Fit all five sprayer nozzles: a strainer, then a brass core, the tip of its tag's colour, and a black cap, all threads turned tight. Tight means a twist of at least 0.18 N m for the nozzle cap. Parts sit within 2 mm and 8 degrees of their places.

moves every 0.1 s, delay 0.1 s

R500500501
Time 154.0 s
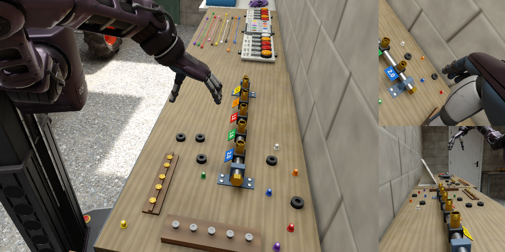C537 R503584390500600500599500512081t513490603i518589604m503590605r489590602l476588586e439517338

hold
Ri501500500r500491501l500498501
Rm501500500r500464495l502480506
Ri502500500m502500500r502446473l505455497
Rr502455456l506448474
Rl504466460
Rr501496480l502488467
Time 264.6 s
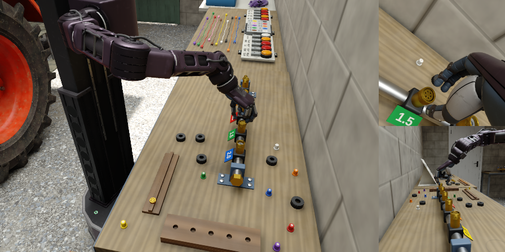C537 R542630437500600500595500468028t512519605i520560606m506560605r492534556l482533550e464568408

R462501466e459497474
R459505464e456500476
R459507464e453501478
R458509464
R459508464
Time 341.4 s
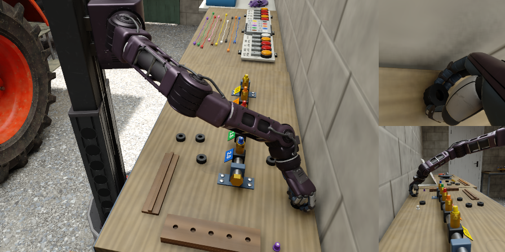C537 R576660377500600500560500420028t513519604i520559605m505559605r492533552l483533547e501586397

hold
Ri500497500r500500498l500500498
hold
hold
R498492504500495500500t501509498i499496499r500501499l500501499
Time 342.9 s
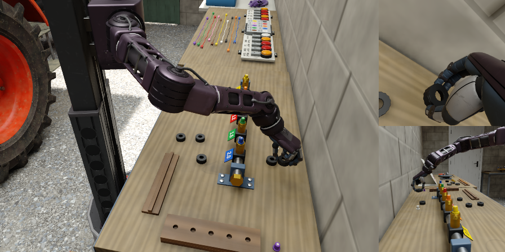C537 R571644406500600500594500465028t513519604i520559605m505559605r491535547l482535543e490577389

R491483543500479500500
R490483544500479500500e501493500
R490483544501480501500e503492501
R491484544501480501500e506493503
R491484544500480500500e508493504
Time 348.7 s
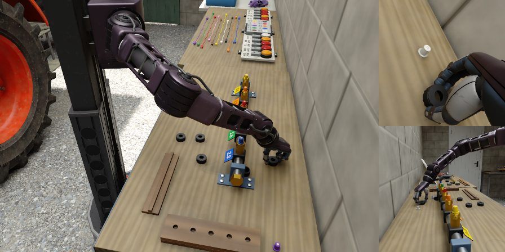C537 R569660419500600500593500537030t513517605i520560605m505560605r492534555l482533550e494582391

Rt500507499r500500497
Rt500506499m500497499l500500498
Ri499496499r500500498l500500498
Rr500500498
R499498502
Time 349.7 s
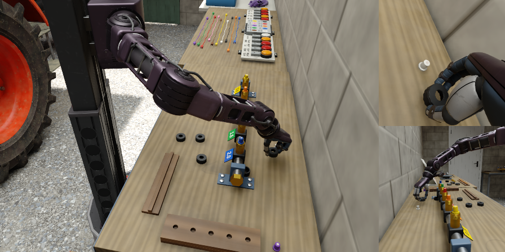C537 R569652424500600500589500545029t513519604i520560605m505560605r492534550l482534546e493580391

R495471548500487500500t500507499m500497499r500501499l500500499
R494473550500487501500t500506499
R494474551500488500500
R494475552501488500500
R494476552501488500500
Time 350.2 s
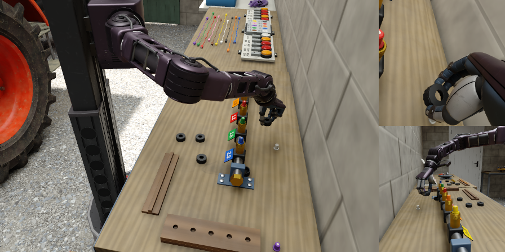C537 R567638448500600499578500563029t512518604i520560605m505560605r492535549l482534545e498575394

R493477553500487501500e522489518
R494478553500488500500
R494479553500488500500
R494480554501488500500
R493482554500487500500
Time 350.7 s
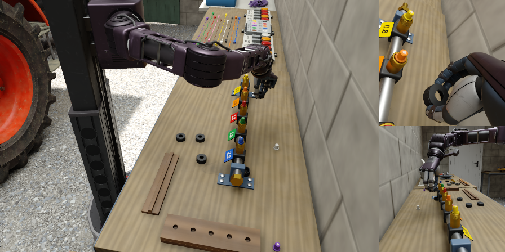C537 R564627474500600500562500578029t512518604i520560605m505560605r492535549l482534545e509570403

R493483554500488500500e522491531
R493484555500488500500e522490535
R493486555501488500500e521492538
R494491553501488500500
R494496548500488500500
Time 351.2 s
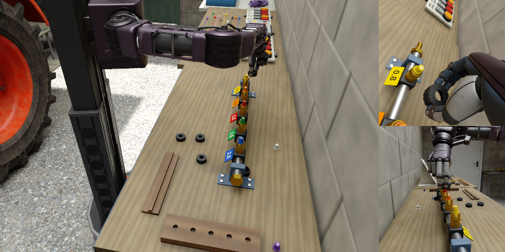C537 R562620501500600500544500590029t512518604i520560605m505560605r492535549l482534545e521566420

R495501538500489500500
R496504527500492499500
R497504514501495499500
R498502505
R499500501500500500500
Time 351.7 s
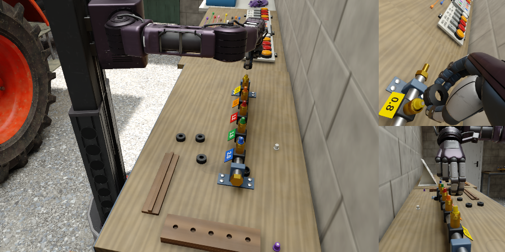C537 R560621516500600500531500595029t512518604i520560605m505560605r492535549l482534545e527568434

hold
hold
R499507500
R498514500
R498519500
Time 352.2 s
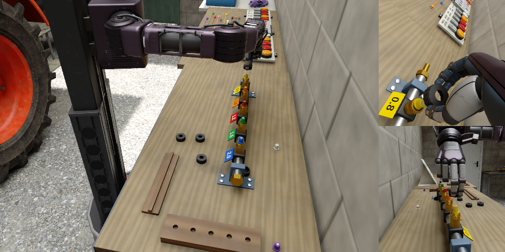C537 R561622515500600500531500595029t512518604i520560605m505560605r492535549l482534545e527569434

R498519501
R499519501
R499518501e500507501
R499514500
R499510500
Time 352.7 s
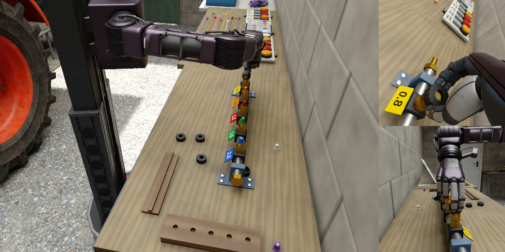C537 R560632515500600500531500595029t512518604i520560605m505560605r492535549l482534545e527574434

R499506501
R499504501
hold
hold
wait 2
R499500500500516500500t501507499i500496500e499499497
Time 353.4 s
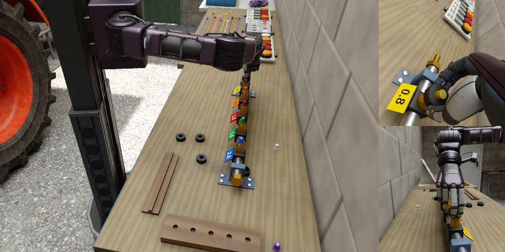C537 R561634515500600500531500595029t512519604i520560605m505560605r492535549l482534545e527575435

R498500500499533500500t501508498m500496499r500500499l500501499
R498500501499545500500t501509498i500495499m500495499
R499500501500550500500i499493499r500501498
R499500501500554499500t502510498m500493498
R499500501500556499500t502511498l500500499e506502530
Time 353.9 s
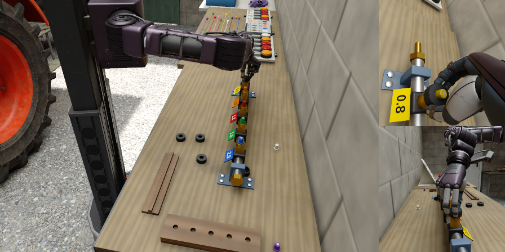C537 R560634515499600499575501566028t512520604i520560605m505560605r492535548l481535544e527576436

R499500502500557500500e508481545
R499500502500556500500
R498500501499556500500
R498500500499556500500e492448571
R499500500499556500500e484453574
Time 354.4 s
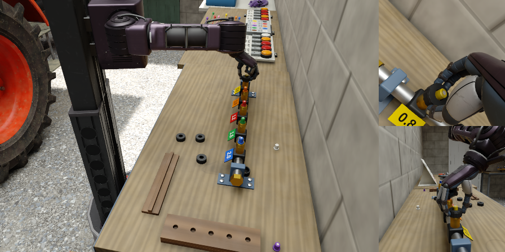C537 R560634515499600501597501477028t512520604i520560606m506559605r492536547l481535543e530568457

R499500500499557500500t502510498i499495499m499495499e479472568
R499499500499546500500t501505499i500497499m500498499e482490552
R499499500500524500500t500501500i500499500m501500500
R499500500500495500500t500498500i500502500m500502500e501499497
R499501499500467500500t500496500i500504500m500504500e511501470
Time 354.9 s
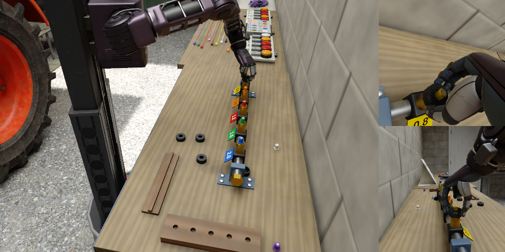C537 R560634516500600500552500414029t513518604i520560605m506560605r492536547l481535543e523555484

R499501500500449500500t500496500i500505500m500505500e515503452
R499500501501443500500m500503500
R499499501501442500500m500502500r500500502l500500501e509500448
R498499501500441501500r500499503l501498504e508513440
R498500501500441500500l501499503e506524438
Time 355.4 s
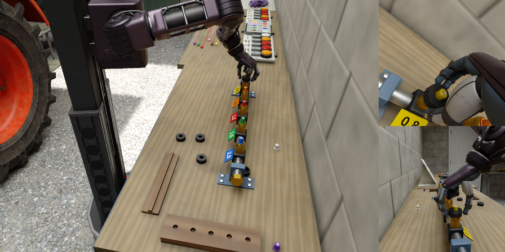C537 R561635515500600500594500465038t513514605i520565606m506564605r492536547l481535543e528554465

R500501500501442500500r500498505l501498503
R500500500501445500500r500500503l500500504
R499500500500451500500r500500503e496490481
R498500501500456501500r500500502
R499499501501467500500t500505500i500494500m500495500r500499503
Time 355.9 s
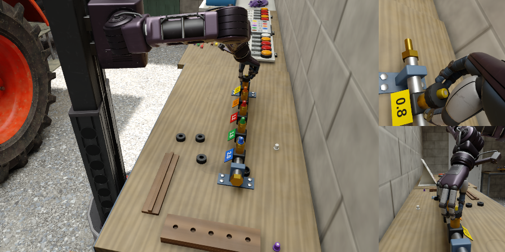C537 R560635515500600499576501565039t513514605i520565606m506565605r492535553l482533549e528559443

R501498502502482499500
R500499501501493500500t500505500i500494500e500501499
R500500500500497500500t500505500i499494500m500495500
R498500500499506500500t500499500i499499500m500495500e501510494
R498500501499520500500t500504499i499497499m500499499r500500499e502522489
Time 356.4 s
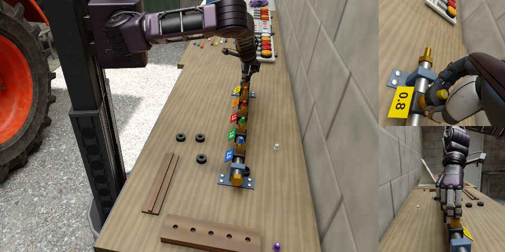C537 R560635516500600500552500585030t513518605i520560606m506560605r492534556l482533550e527555443

R499500500499532500500t500509498i499495498m500497498r500500498l501500499e503530491
R500500499500539500500t501513497i499493498m499495498r500500497l501500498
R500500500500548499500t501511498m499494499
R500500500500556499500r500500498l500500498e505506533
R500499500500561499500t500509498r500500498l500500498e504497547
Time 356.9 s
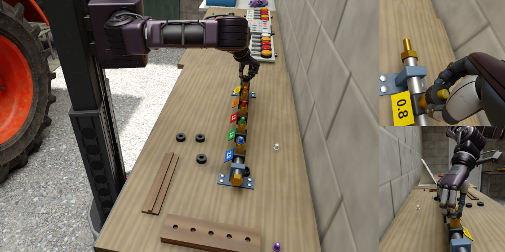C537 R560635516499600500588501547027t513520604i520559605m505561605r492534553l482533548e529565443

R499500500499560500500m500494498r500500498e500483557
R499500499499561500500r500500498l500500498e494476565
R499500499499561499500e488477566
R498500498499561499500t499510498r500500498l500501498e482481564
R498499499499553500500t499507498i500496499m500497499l500500499e481489555
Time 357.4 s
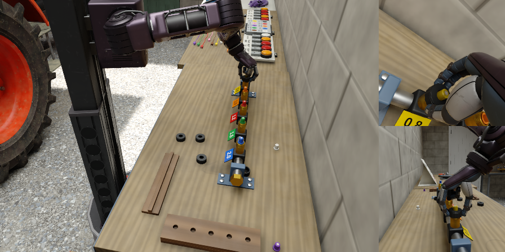C537 R561635516500600500585500448027t514519604i520558605m505560605r492534551l482533545e528558470

R498499500500531500500t500502500i500499500m500499500r500500501l500500501
R498499500500502500500t500499500i500502500m500502500
R498500499500472500500t500496500i499504500m500503500e508498476
R498500499500452500500t500496500i499504500m500504500e515503454
R499500500501443500500i500503500m500503500
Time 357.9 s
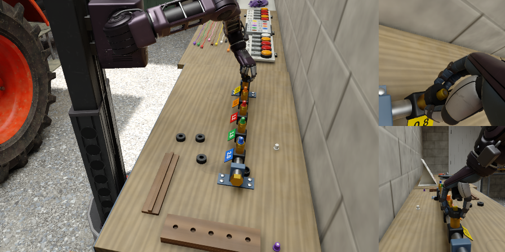C537 R561635516500600499563499423031t515517605i520561605m506561605r492534551l482534546e524555481

R499499500501441501500i500502500e509497449
R498499501501441501500t499499500i500502500r500500502l500499502e508509442
R498499501501442500500t499499500m500501500e507523438
R500500500501441500500l501499502
R500500500501443500500r500500502l500500501
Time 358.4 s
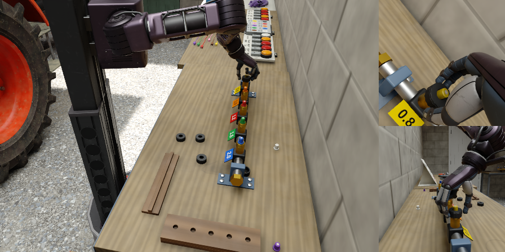C537 R560635516499600499599501511038t514514604i520565605m506564605r492533552l482533547e529559454

R499500501501450500500l500500501
R498500501500456500500l500500501e496484493
R499499501500464500500t499505500i500495500m500496500r499500502l500500502
R501498501501479500500
R501498501501491500500i500495500m500496500e500501499
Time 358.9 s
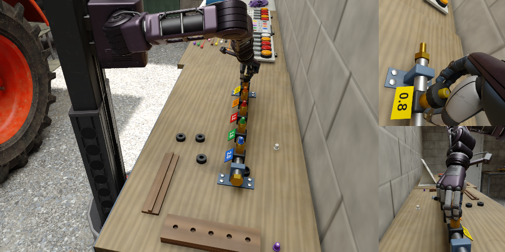C537 R560635515500600499560501580037t513514604i520564605m506565605r492533555l482533549e527555444

R499499501500497500500t500504500i500495500m500496500
R498500500500503500500t500499500i500495500m500496500e501511492
R498500501499516500500t500501500i500499500m500499500e502520490
R498500500500529500500t500506499i500497499m500498499r500501499l501500499e502528487
R499500500500538499500t501511498i499495499m499496499r500500497l501500498
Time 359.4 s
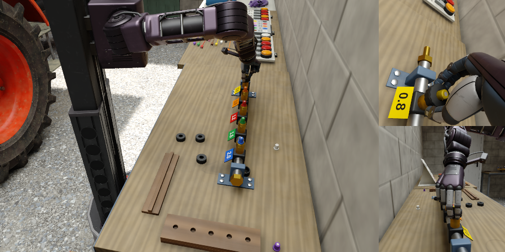C537 R560635516499600499559501581030t512517605i520559606m506561605r491533556l482533550e528558442

R500500500500547499500t501512497i499494498m499494498
R500500501500555499500i499492498m499492498l501500498e505508530
R500500500500560499500m500492498r500500498l501500498e504499541
R500500500499561500500r500500498e501487555
R499500500499561500500t500509498i499494499m500495499r500500498l500500498e495477564
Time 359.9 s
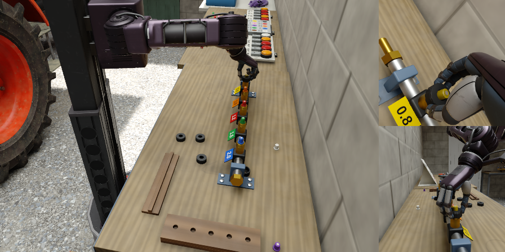C537 R560635516500600500599500512027t513520604i520559605m505560605r491533553l483533548e529565450

R499499500499561500500t500508499i499495499m500496499r500500498l500500498e489475566
R498500499499561499500t500510498r500500498e483480565
R498499499499556499500t500508499i499496499e481489560
R498499500500535499500t500503500i500499500m500499500r500500501
R498499500500513500500t500499500i500501500m500501500l500500501
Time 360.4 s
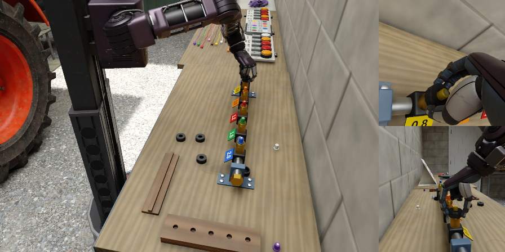C537 R561635516500600500562500421028t513519604i520558605m505560605r492533550l482533545e524556481

R498499499500500501500t500497500i500503500m500503500
Rt500496500i500504500m500504500
R498500500500499500500
Ri500503500r500500501l500500501
Rr500500502
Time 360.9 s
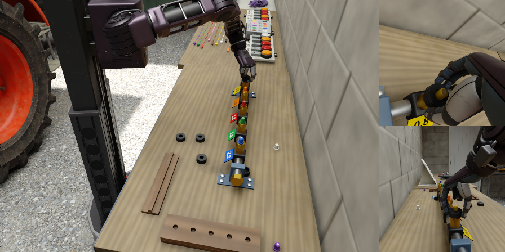C537 R560635515500600500553500415036t513515605i521563605m505564605r492533551l482533546e523556484

R499500500500489500500t500499500i499502500r500501503l500500502
R499500500500469500500l500500502e510500471
R499499500500454500500r500500502l500500502e515504454
R500499500501448500500r500500501
R499499500501447500500r500500501l501500501e508498454
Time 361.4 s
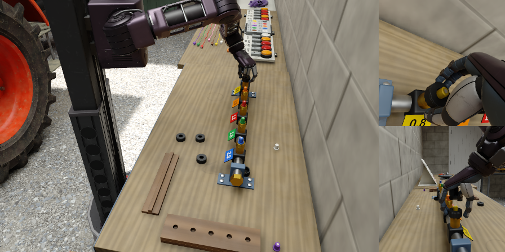C537 R560635516500600499579500438038t513514605i520565605m505565605r492534554l482533549e526556474

R498499501500446500500l501500501e507508447
R498500501500446500500e505515443
R500500500501447500500
R500500500501446500500
R499499500500446500500e496489476
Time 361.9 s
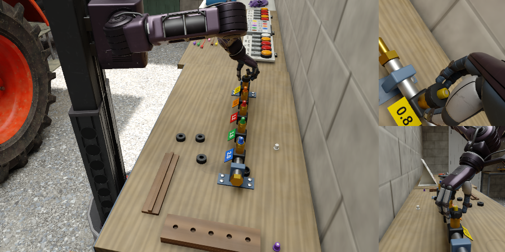C537 R560635516500600499597500525038t513514605i520565605m505565605r492534555l482533550e529559450

R499500500500453500500
R500499501501465501500
R500500501500474501500
R501498501500477500500e499495503
R501499502500479499500t500504500i500497500m500496500
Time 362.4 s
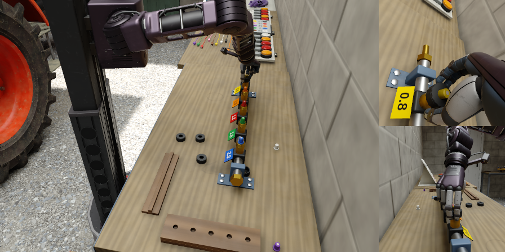C537 R560635515499600499556501583038t513514605i520565605m505565605r492534555l482533550e527552446

R500499500501484500500t500505500i500495500m500495500
R499500499500490500500t500505500m500495500
R498500500500495500500t500505500i500495500m500495500
R498500502t500505500i500499500m500499500
R498500502500505500500t500502499m500498499
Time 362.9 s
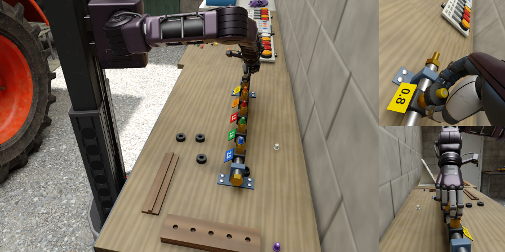C537 R561635515500600500535500594030t513518605i520561605m505561606r492534555l482533550e528559441

R499500501500512499500t501507498i500498499m500497498r500500499l500500499e497470521
R498500501499518499500t501511497i499495499m500494498r500500497l500500498e495463528
R498500501499519500500t502512497i499494499
R498500501500520501500m500494499l501500498
R499499500501524501500r500500498l501501498
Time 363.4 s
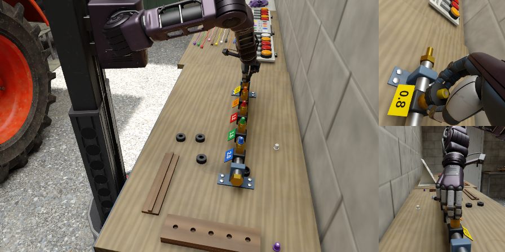C537 R560635515500600499553501585028t511520604i520560605m505560605r492534553l482533548e526549449

R499499500500537500500m500493498r500500498
R499499501500549499500t503511498r500500498l500500498e505520505
R499499502500555499500
R499499502500555499500r500500498l500500498
R499499501500556500500
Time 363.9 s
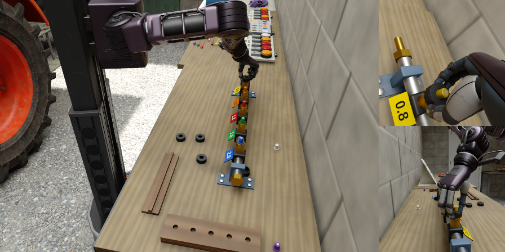C537 R560635515500600500593500536028t512520604i520560605m505560605r492534551l482533546e528558449

R499500501500556500500e498498548
R499500501499556500500m500495499r500501498l500501499e493490556
R499499501499556500500e489489556
R499500500499556501500e484490555
R499500500500549501500t502508499i500497500m500496499e483492551
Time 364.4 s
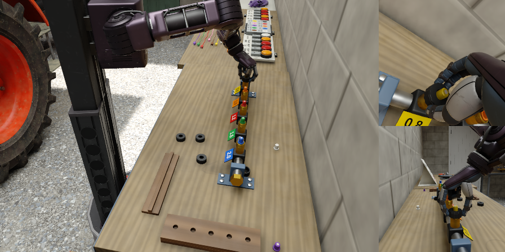C537 R561635516500600500583500445028t512519604i520559605m505559605r492534548l482534544e527557471

R499499501500529500500t500502500i500499500m500499500r500500501
R499499500500502500500t500499500i500502500m500502500e498498505
R499500499500472500500t500496500i500503500m500503500e509500475
R499500500500452500500t500495500i500505500m500505500e515504454
R499499500500443500500i500504500m500504500
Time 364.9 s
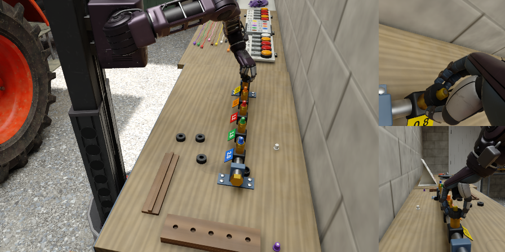C537 R561635516500600500564500423032t513517605i520561605m505561606r492534549l482534544e524555481

R499499500500441500500t500498500r500500501l500500501e510500449
R497499501501441500500r500500502l500499503e508509442
R498500501501441501500l500499502e506521436
R499500500501442500500r500499504l500499505
R500500499500444500500r500499504
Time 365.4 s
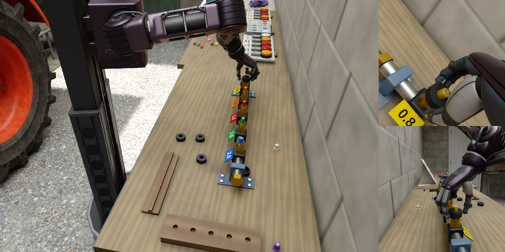C537 R560635516499600500599501512039t512514605i520565605m505565606r492534550l482533546e529559454

R499500500500451500500
R499500501500457501500e496484492
R499499501501462501500r500500501
R501498501501468500500e499493501
R501498502501472499500e502521488
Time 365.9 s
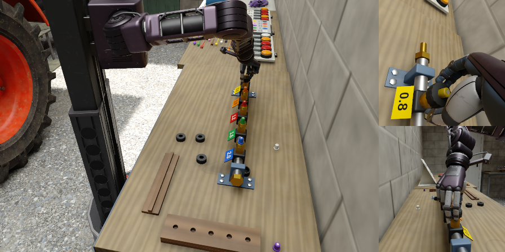C537 R560636515499600499559502581039t512514605i520565605m505565606r492533554l482533549e527555444

R499500501501473499500
R499500500500473500500t500503500i500497500m500497500e501546482
R499500500500479500500t500505500i500495500m500494500
R499500501500488500500t500505500i500495500
R498499501500494500500t500505500i500494500m500494500
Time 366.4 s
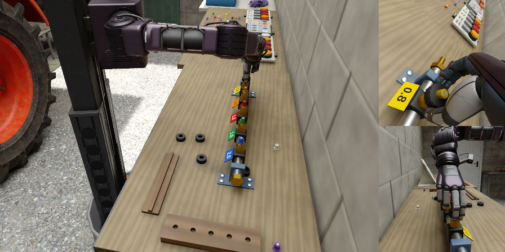C537 R561635515500600500519500598035t512516605i520563605m505563606r492533555l482533550e528570438

R498499501t500502500i500494500m500499500
R498500501500507500500i500499499m500498499
R499500501499519499500t501506499i499497499m500496498e500473505
R499500500499527499500t501511498i499496499m500494498r500500498l501500498
R498499500500529500500t502513497i499494499m500493498e499468510
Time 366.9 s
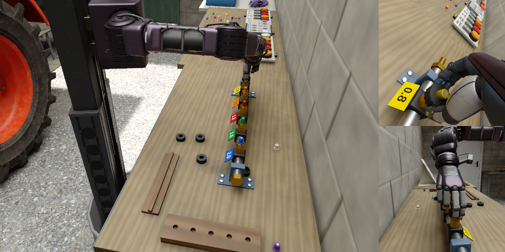C537 R561635516500600500525501597030t512518605i520560605m505560605r492533555l482533550e528567438

R497500501500532501500r500500497e499493500
R498500501500537500500t502512497i499493499m500492498l500500498e501515496
R499499501500541499500r500500498
R499499501500547499500t504511498r500500498l500500498
R499500501500554500500e505512526
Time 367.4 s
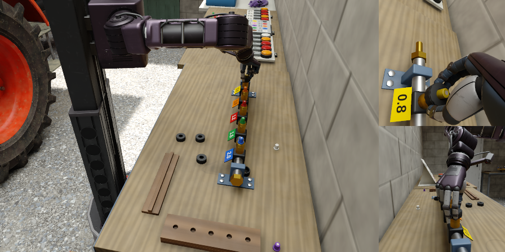C537 R560635515500600499573501568028t512520604i520560606m506560606r492533552l482533547e528564440

R499500501500560500500r500500498l500501498e505499542
R498500501500562500500e502485554
R498500501499561500500t501513497r499501498l500501498e497477563
R499500501499562500500e491478566
R499500500499561500500e486481565
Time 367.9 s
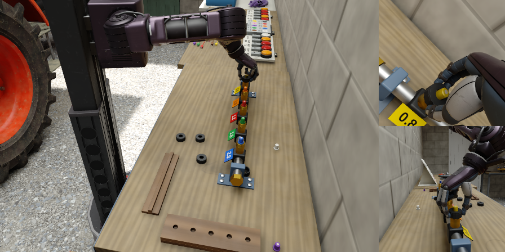C537 R561636515499600501597501477028t513519605i520559606m506559605r492533549l482534544e529562460

R498500500499561500500t502512497m499494498r500501499e480485565
R498499501499544500500t501505499i500498499m500498499e483492549
R498499501499518500500t499500500i500501500m500501500r500500501
R498499500500486501500t500497500i500503500m501502500r500499501e504498489
R499500499500461501500t501495500i500504500m500504500e513501462
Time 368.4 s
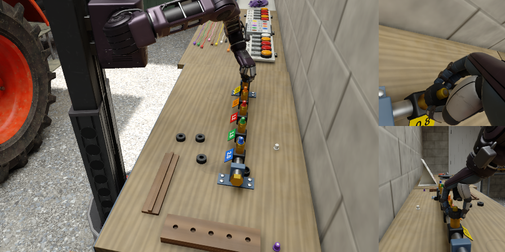C537 R561635516500600500552500414029t512518604i520560605m505560606r492535548l482534543e523555484

R499500500501446500500t501494500i500506500m500506500r500500502l500499502e516504448
R499499501501441500500t501497500i500504500r500500502l500499504
R498499501501441500500t500499500m500502500r500501504e508502447
R498499501500441500500r500500503e507517439
R499500501500441500500r500500503l500500501
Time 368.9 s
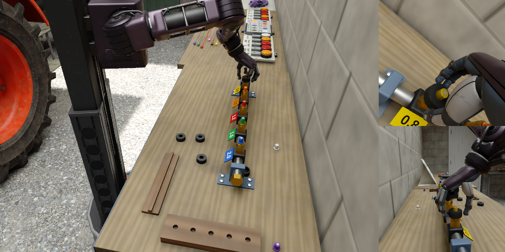C537 R561635516500600500598500481040t513513604i520566606m506566606r492534551l482533547e528555463

R500500499501441500500i500499500l500500501
R499500500501447500500r500500502l500500501
R499499500501455500500r500500502l500500501
R499499501500460501500l500500501
R499499501500465500500l501500501e498485505
